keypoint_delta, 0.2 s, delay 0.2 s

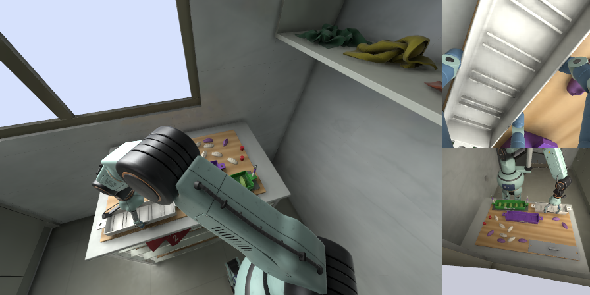R -350 690 238, 0 100 0, -29 0 96, 109, tips 0 -72 146, 49 30 147, -48 31 147. Base. Camera 1552, 0 76 65, 100 0 0

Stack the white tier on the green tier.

R502458502495499513504500484t500513501i493493500m510488500 B500500500
